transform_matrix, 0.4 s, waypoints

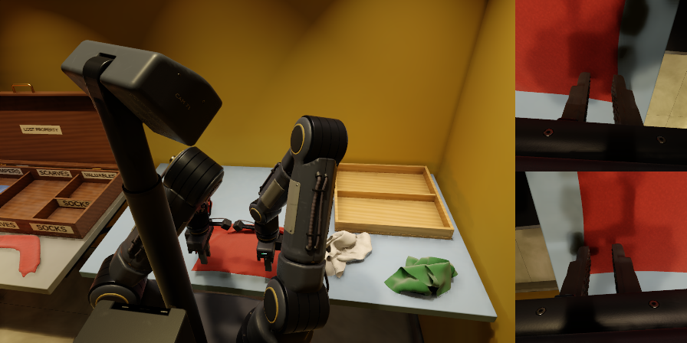R 316 -101 825, 0 0 -100, 100 -1 0, 22. L 321 106 825, 0 0 -100, -100 1 0, 22. Base. Camera -358 -233 1634, 81 17 -56, 16 -98 -7
right matrix: 0.009 1.000 -0.002 0.316 1.000 -0.009 0.002 -0.101 0.002 -0.002 -1.000 0.825; gripper: 0.022
left matrix: -0.011 -1.000 0.002 0.321 -1.000 0.011 0.001 0.106 -0.001 -0.002 -1.000 0.825; gripper: 0.022
base: 0.000 0.000 0.000

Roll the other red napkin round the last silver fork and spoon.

right matrix: 0.010 1.000 -0.004 0.308 1.000 -0.010 0.003 -0.100 0.003 -0.004 -1.000 0.815
left matrix: -0.011 -1.000 0.002 0.314 -1.000 0.011 0.001 0.106 -0.001 -0.002 -1.000 0.816
